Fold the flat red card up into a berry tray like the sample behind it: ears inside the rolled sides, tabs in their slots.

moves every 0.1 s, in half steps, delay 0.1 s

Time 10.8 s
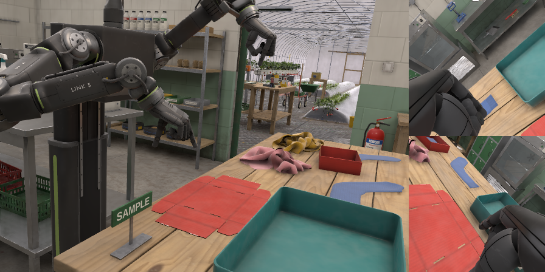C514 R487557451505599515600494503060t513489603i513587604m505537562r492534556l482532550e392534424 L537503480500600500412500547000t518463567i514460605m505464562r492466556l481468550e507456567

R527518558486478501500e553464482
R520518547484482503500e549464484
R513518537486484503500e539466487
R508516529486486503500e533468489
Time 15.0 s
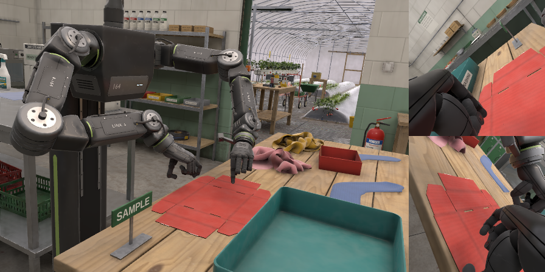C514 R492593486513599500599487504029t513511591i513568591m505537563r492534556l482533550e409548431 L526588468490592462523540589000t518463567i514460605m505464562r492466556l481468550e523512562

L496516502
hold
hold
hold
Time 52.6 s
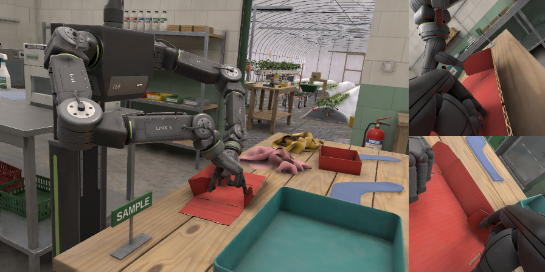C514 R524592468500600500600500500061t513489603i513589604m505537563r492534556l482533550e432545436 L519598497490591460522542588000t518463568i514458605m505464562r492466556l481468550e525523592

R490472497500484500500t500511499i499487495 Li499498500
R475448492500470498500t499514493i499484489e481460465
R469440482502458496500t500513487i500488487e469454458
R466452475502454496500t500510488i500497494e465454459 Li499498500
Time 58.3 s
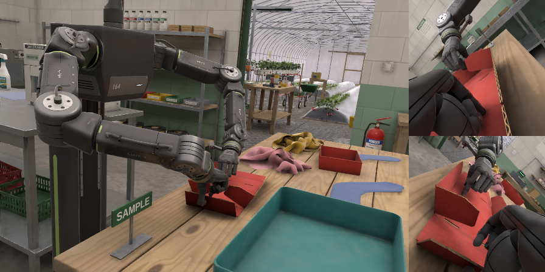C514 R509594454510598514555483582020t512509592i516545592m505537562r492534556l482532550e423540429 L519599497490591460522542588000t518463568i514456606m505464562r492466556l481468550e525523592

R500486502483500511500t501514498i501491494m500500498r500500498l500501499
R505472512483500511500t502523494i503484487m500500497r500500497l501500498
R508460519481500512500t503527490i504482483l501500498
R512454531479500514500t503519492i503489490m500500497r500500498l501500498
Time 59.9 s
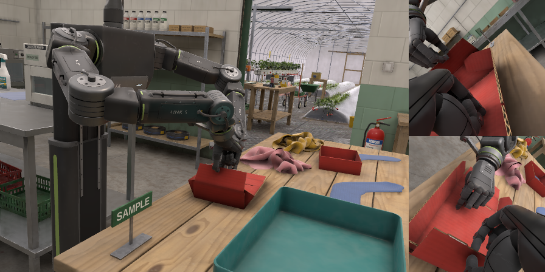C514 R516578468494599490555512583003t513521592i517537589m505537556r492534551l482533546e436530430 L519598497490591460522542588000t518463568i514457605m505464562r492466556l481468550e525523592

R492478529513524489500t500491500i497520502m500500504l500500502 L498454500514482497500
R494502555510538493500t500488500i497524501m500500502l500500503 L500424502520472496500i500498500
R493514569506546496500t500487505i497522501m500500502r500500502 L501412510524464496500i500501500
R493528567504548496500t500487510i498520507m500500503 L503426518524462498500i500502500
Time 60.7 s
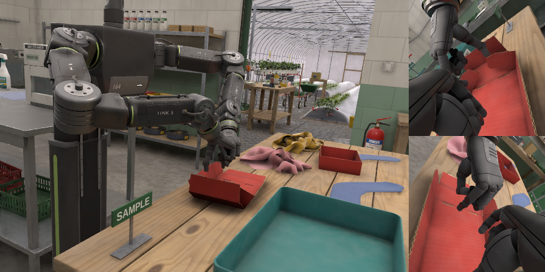C514 R515582481500600499583501555046t513498604i513576600m505537562r492533555l482533549e431537431 L522583500502598478493522597000t518463568i514460605m505464562r492466556l481468550e527507597

R501588508500522498500t500503496 L509482533520458502500e499486512
R498578506 L505486534518458505500e499492510
R498560502 L501488534516456505500e499498508
R498542500 L497494534512454505500e499504510
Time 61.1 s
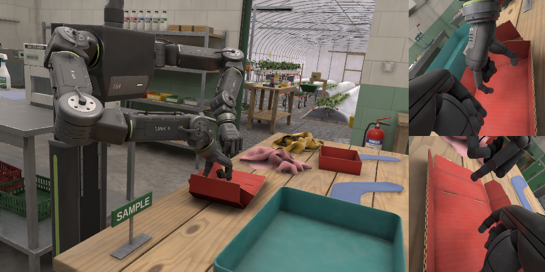C514 R515597482500600500590500544043t513502600i513578601m505537562r492534555l482533550e431543434 L523580507503600491466510594000t518463568i514460605m505464562r492466556l481468550e527505599

R498530500 L493496535510454503500e498510506
R498520502t499500500 L489500535508454503500
R496520500 L487504535508454503500
R498520500 L487508535506454506500
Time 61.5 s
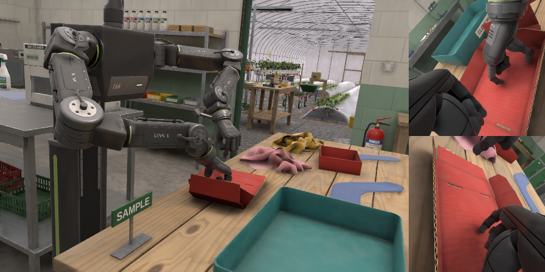C514 R515599482501600499590500544043t512501599i512577600m505537562r492534555l482533550e431544435 L522580512503600496446505584000t518463568i514460605m505464562r492466556l481468550e527507601

L487510535506454506500
Rt501500501 L490506529504462504500
L491504519504476502500
hold
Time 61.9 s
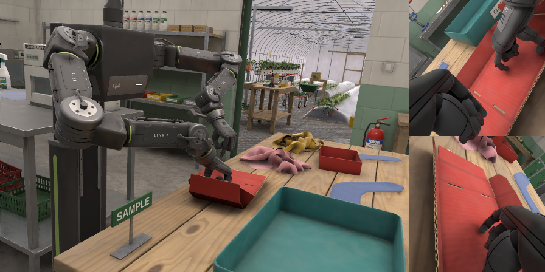C514 R515599482500600499590500544043t512501599i512577600m505537562r492534555l482533550e431544435 L520581517501600499428501569000t518463568i514460605m505464562r492466556l481468550e526510601

Ri501501501
L500500500
hold
hold
Lt500499507i499493502
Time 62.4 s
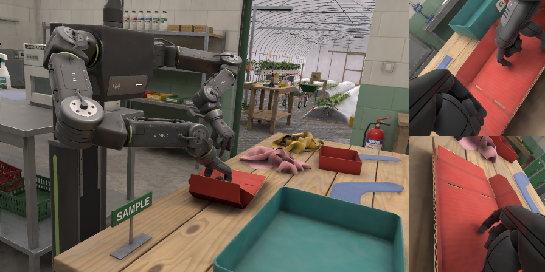C514 R515599482500600499590500544043t512501600i512577600m505537562r492534555l482533550e431544435 L519581518501600500426500567000t518463568i514460605m505464562r492466556l481468550e526511601

Ri501502500 Lt498507525i498477504
Lt496527536i498465502
Lt496543528i500460497
Lt497539513i500471495l501499500
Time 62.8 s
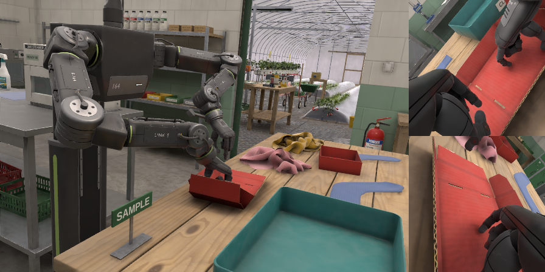C514 R515599482500600499590500544043t512501600i512577600m505537562r492534555l482533550e431544435 L519581518501600500426500567027t514485603i512427608m505464562r492466556l481468550e526511601

Rt501501501 Lt499525501
Ri501502501 Lt499511499
Lt500505499i500499500
Rt501501500
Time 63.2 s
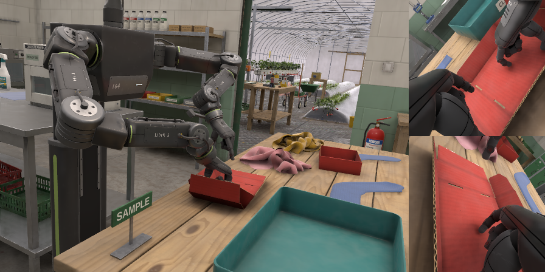C514 R515598482500600499590501544043t513501600i512577600m505537562r492534555l482533550e431544435 L519581518501600500426500567060t513510604i513411603m505464562r492466556l482467550e526511601

Ri502502501
L502504500
L508522501
Ri501502501 L514544503e500516498
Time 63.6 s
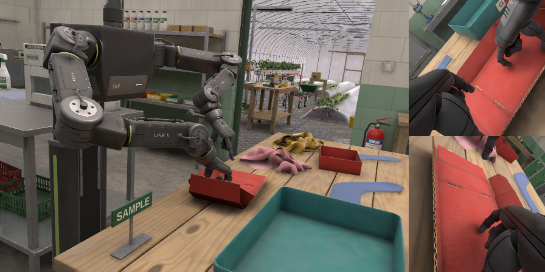C514 R515599482501600499590500544043t513501600i513577601m505537562r492534555l482533550e431544435 L520582518501600500426500567061t513511603i513411604m505464562r492466556l482467550e526511601

L520560504
L526564504
L542548499
L559528489
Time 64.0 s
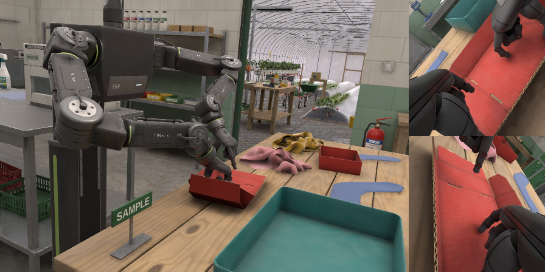C514 R515599482501600499590500544043t513501600i513577601m505537562r492534555l482533550e431544435 L524591518500600500426500567061t513511603i513411604m505464562r492466556l482467550e526515600

L568510471
Ri501503500 L568502449e507492457
L553500428e507494435
L531500413498500500500e506496417
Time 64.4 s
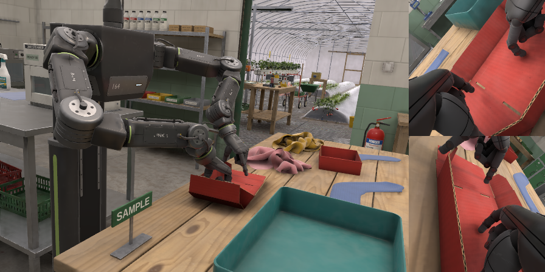C514 R515599482501600499590500544043t513501599i513577601m505537562r492534555l482533550e431544435 L534592512500600501426500567062t513512603i513411604m505464562r492466556l482467550e527515595

L501500412t499498501
L478498417
L461498435
Rt500500501 L456500453500500500500
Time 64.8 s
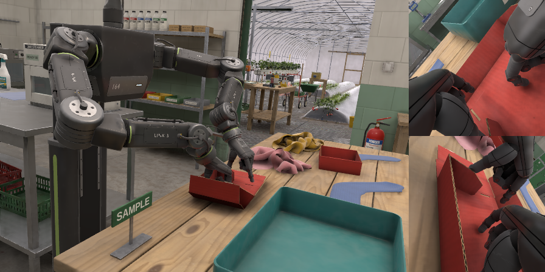C514 R515599482500600499590500544043t513501599i513578600m505537562r492534555l482533550e431544435 L533592499500600500426500567060t512510603i513411604m505464562r492466556l482467550e527515582

Rt499500500i500503500 L460500471t501500500
L471494486
Rt499501500 L496462500t502500500
L527430514500502500500e508450525
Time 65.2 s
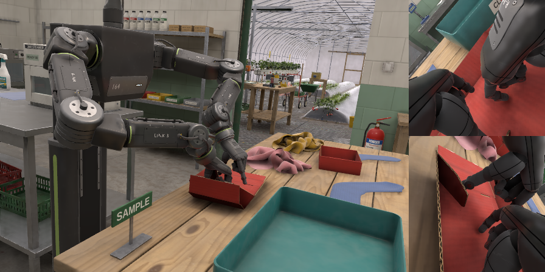C514 R515599482501600499590500544043t512501599i513578600m505537562r492534555l482533550e431544435 L528589495500600500426500567060t513510603i513411604m505464562r492466556l482467550e526516579

L567430531500506500500t501501500e510442549
R498520500 L598450549500510500500t500501500e507452566
Ri501502501 L619476559500512500500e503468570
Rt499501501 L625492564500512500500e501478562
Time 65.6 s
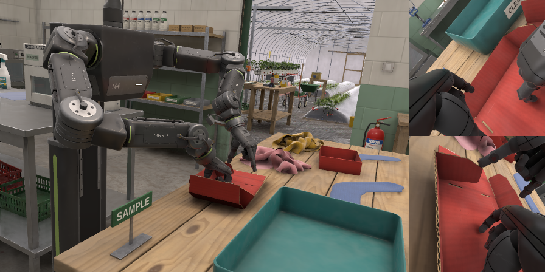C514 R515599482500600499590500544043t512502599i512578600m505537562r492534555l482533550e431544435 L540582501500600500429500570060t513510603i513411604m505464562r492466556l482467550e528508587

Rt499502501 L611512564500512500500e498488552
L591530559500510500500e497502540
L554554550e498518524
Re500506500 L521566540
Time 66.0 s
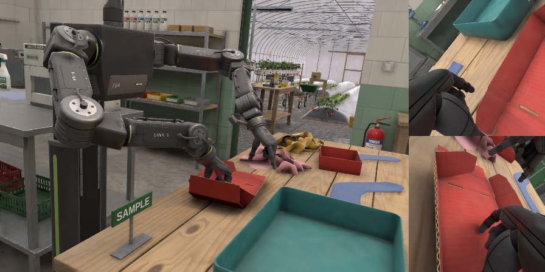C514 R515599482500600499590500544043t512502600i513578600m505537562r492534555l482533550e431544435 L555585511500600500433500574061t513511603i513411604m505464562r492466556l482467550e527508594

Rt498502500 L483554539
L457530539
L430514533
L415506517
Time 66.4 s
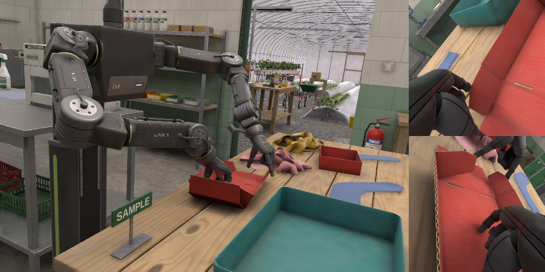C514 R515599482500600499590500544043t512502599i513578600m505537562r492534555l482533550e431543435 L549592518500600500433500574061t513511603i512410603m505464562r492466556l482467550e526512600

L411502489
L417502464
L435500441
Ri501501501 L456502427e507510431
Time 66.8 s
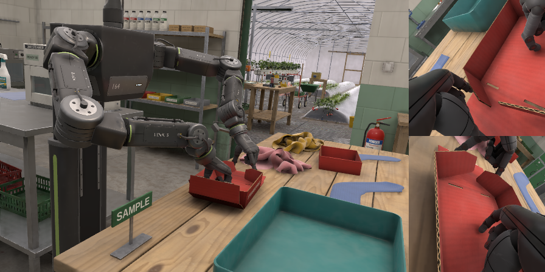C514 R515599482501600499590500544043t512502599i512578600m505537562r492534555l482533550e431543435 L537592514500600500433500574061t513511603i512411604m505464562r492466556l482467550e526515599

L482500419i501501500
L500500422
L513500437
L517500457
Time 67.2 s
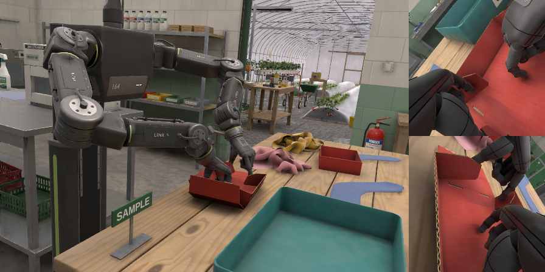C514 R515599482501600499590500544043t512502599i512578601m505537562r492534555l482533550e431543435 L536592500500600501433499574060t513511603i513413604m505464562r492466556l482467550e527516587

L512500477498500500500i501498500
L508496493498502500500t500497501i500504501
L497472510498516500500t500492501i499513495
L492446525500532500500t500490498i499516490
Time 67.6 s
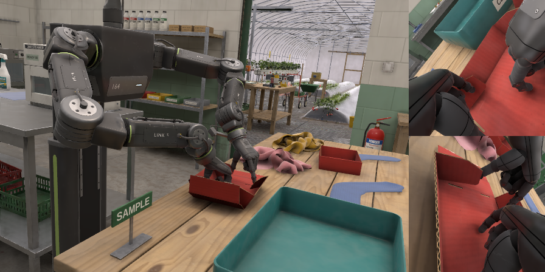C514 R515599482501600499590500544043t512502599i513578601m505537562r492534555l482533550e431543435 L537591499500600500435500576054t513508604i513418605m505464562r492466556l482467550e527515585

L493442537502544502500t500489493i500513487e506434548
L499454544504548502500t500488487i500503493
L506474546506550504500t500490488i500503496
L512488545508550503500t500487499i501511496m500500499r500500499l500500499
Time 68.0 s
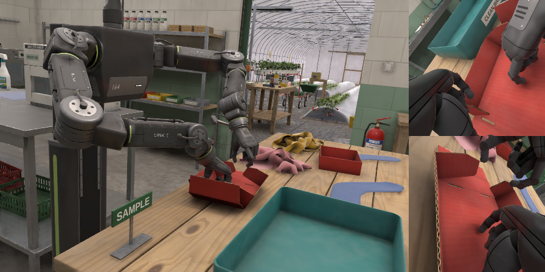C514 R515599482501600499590500544043t512502599i512578601m505537562r492534555l482533550e431544435 L536583506500600502459498591031t513491592i513431592m505464562r492466556l482467550e528506593

L514498545508552503500t499502501i500501499m500500501r500500499l500501500e498470524
L518502547508550503500t500497498i500502499m500500501e496486526
L516504547506552504500t500502496i499495501m500500501r500500501
L516508547508550501500
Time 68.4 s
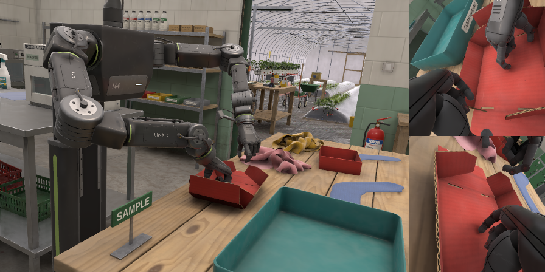C514 R515599482501600499590500544043t512502599i512578601m505537562r492534555l482533550e431543435 L538583513499600507482493598027t513488592i513434591m505464563r492466555l482468550e527502597

L516508547506552502500t500501498l500499500
Ri501500500 L516512547504552502500
L518520551498550502500
L520532555488546503500
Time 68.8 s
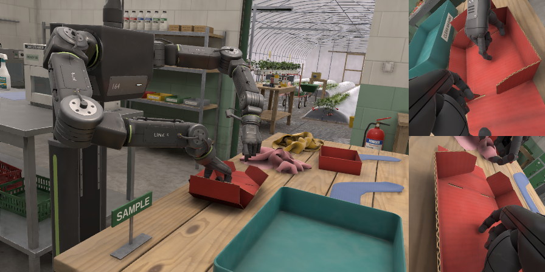C514 R515599482500600499590500544043t512502599i513578600m505537562r492534555l482533550e431543435 L541585520501600509510491599029t513489591i513432592m505464563r492466556l482467550e526506603

L520546551474532504500
L518558545464520507500
L513568533466508507500
L510570521476502504500
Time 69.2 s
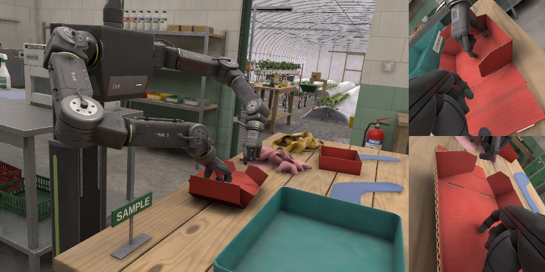C514 R515599482500600499590500544043t512502599i512578600m505537562r492534555l482533550e431543435 L543593527498600494524507597029t513489590i513432592m505464563r492466556l482467550e523519611

L505560510
L502544500
Ri502500502 L497526492498500500500e501512488
L495512488
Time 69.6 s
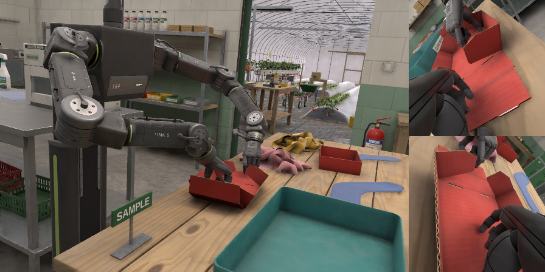C514 R515599482500600499590500544043t512502599i512578600m505537562r492534555l482533550e431543435 L544601528497599488524512596029t513489590i513432592m505464563r492466556l482467550e521525611

L493506485
L493504483
L492504481
L493504483t500501500
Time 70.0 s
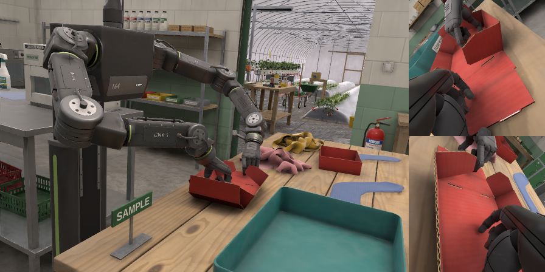C514 R515598482501600499590499544043t512502599i513577601m505537562r492534555l482533550e431543435 L543601526497599488524512596029t513489590i513432592m505464563r492466556l482467550e522525609

L493500489
Ri502500500 L495496490
L495492492
Rt499503501 L498488494t501498500
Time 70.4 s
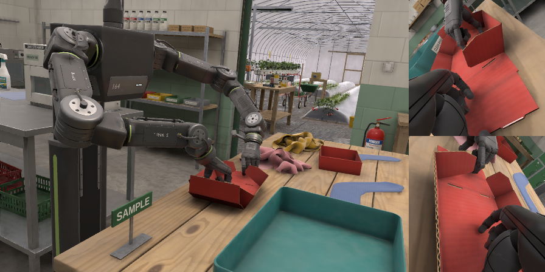C514 R515599482501600499590500544043t512501599i513577601m505537562r492534555l482533550e431543435 L542600525497599488524512596032t512492591i513432592m505464563r492466556l482467550e522525609

L497482492t502497499
L495478492t502496499
L495482492
Lt501495498
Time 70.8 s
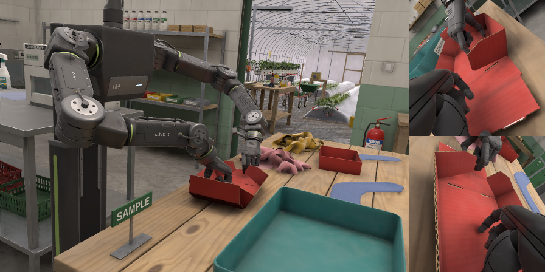C514 R515598482500600499590501544043t512501600i513577600m505537562r492534555l482533550e431543435 L542597525497599488524512596031t512492592i513432592m505464563r492466556l482467550e522523610

Ri501501501
hold
Lt502495498
hold
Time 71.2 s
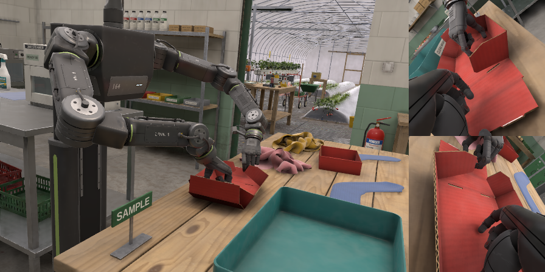C514 R515598483500600499590500544043t512501600i513577601m505537562r492534555l482533550e431543435 L542597525497599488524512596030t512490591i513432592m505464563r492466556l482467550e522523610

L495494488
Rt499504499i501501500 L493484485498500500500
L488474479494500502500t501499499i501505500
L486468473488500503500t500499499
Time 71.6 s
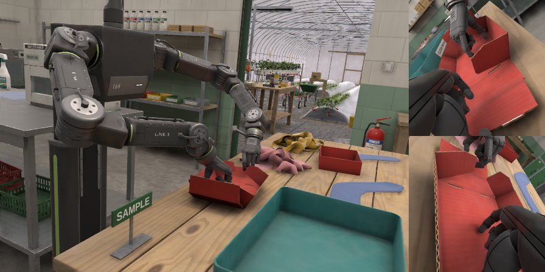C514 R515599483500600499590500544043t512501600i513577600m505537562r492534555l482533550e431543435 L542595524497599487524513596030t513490591i513433592m505464563r492466556l482467550e522522610

Ri501501501 L483470467482500505500i501505500
L481474463476500506500t501499500i501505500
L479484460471500508500i500505500
L476494456467500509500i500505500
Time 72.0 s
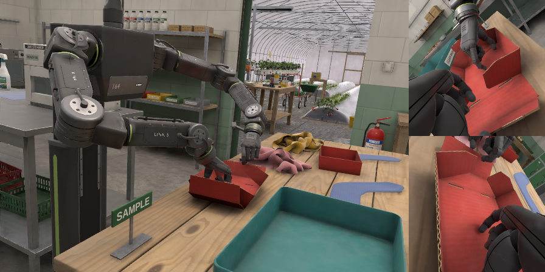C514 R515599483501600499590500544043t511502599i512578600m505537562r492534555l482533550e431543435 L540589520495597477524524594028t512492591i514439592m505464563r492466556l482467550e521523612

L476508454465500511500t501499500i500505500
L476524456467500511500i500505500e481562491
Rt500502501 L486534469481500508500i501505500e487546489
L497534492500500502500i501505500
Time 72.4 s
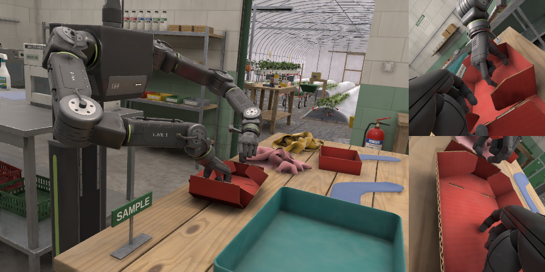C514 R515599482501600499590500544042t512503599i513579600m505537562r492534555l482533550e431544435 L536590513491592462522539589022t512489591i514445592m505464563r492466556l482467550e519531611

Rt499501501i501498501 L509516511518500497500i501505500
Rt498501501 L512510525529500492500i500505500
L512510527533500491500i500505500
L512512521533500491500i500505500
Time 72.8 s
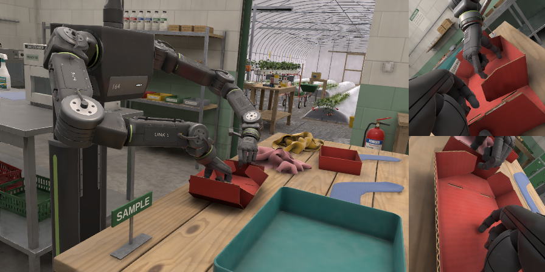C514 R515598482500600499590500544043t512502600i513578601m505537562r492534555l482533550e431543435 L538592516493596473523528593022t512491591i515451592m505464563r492466556l482467550e521527610

L509510515532500494500i501505500
L507508510526500494500i501505500
Rt499501500 L502498504522500494500t501496499i501503498r500500499
Ri500499500 L500486498520500494500t501486498i502510493m500500498r500500498l501500498
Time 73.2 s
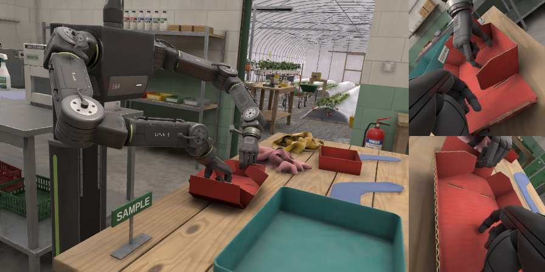C514 R515598482500600499590500544043t512501600i513577601m505537562r492534555l482533550e431543435 L539594519497599488524513596018t513491591i516456592m505464563r492466556l482467550e524521607

L495472488520500494500t502476494i504516486m500500497r500500497e517446467
Ri500500501 L492460481522500494500t503473491i505519483l501500498
Ri500500501 L488454469526500494500t503481493i503511491m500500497r500500498l500500498
Rt499502500 L483452457528500494500t504476488i504515489m500500497r500500498l500500498
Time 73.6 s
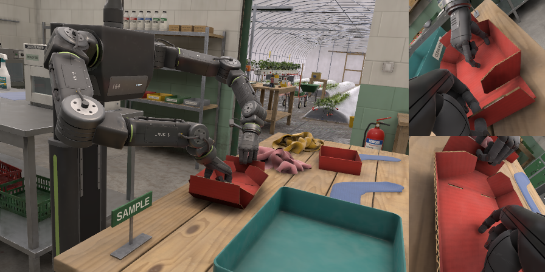C514 R515598483500600499590500544043t512501600i512577601m505537562r492534555l482533550e431543435 L538588517500600499524501597000t513477590i518465585m505464559r492466553l482467548e526512602

L478458448527500492500t504476486r500500498
L475464440527500492500t504475484i504516485m500500497r500500498l501500498
Ri501500500 L473474434525500492500t505475482i505516482r500500498
L471486432526500494500t505476481i505517480m500500497r500500498l500500498e496460400
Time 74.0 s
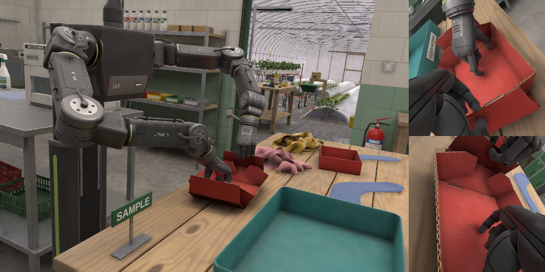C514 R515599483501600499590500544043t511501600i512577601m505537562r492534555l482533550e431543435 L534582509504599515524485596000t512475593i517465589m505464556r492467551l483467546e528502589

Ri501500500 L475492442t503486491i503510490m500500499r500500499l500500499
L485494465502500500500t500501500i500501500m500500502r500500501l500500501
L497490488486500505500i500501500m500500502
L504482506478500506500t500503499i500499500
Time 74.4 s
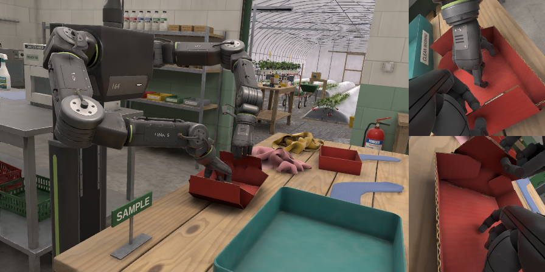C514 R515599482500600499590500544043t512502600i513578600m505537562r492534555l482533550e432543435 L531580503505598520524480595000t512476593i517464590m505464556r492467551l482467546e527499581

L507470515475500508500t500503499
L507458517474500506500t500503499i499498500
L507460513478500506500t501506499i498486502m500500502r500500501l500500501
Lt500508498i497480502m500500504r500500502
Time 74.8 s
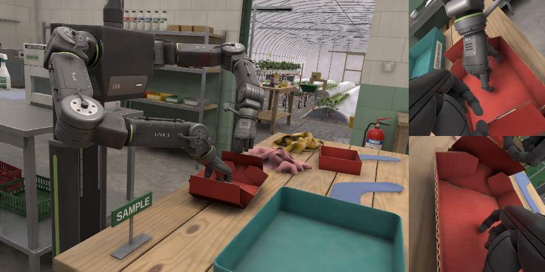C514 R515599482500600499590500544043t512501600i513578600m505537562r492534555l482533550e431543435 L533575504502600506524494597006t512481592i516460590m505464557r492467551l482467546e528500590

L502488504t499511499i497477501m500500504l500500501
Ri501499501 Lt500514505i498479500m500500504r500500502l500500501
Rt499501500 Lt500514510i498480506l500500501
Lt501515512i499481513r500500502l500500501
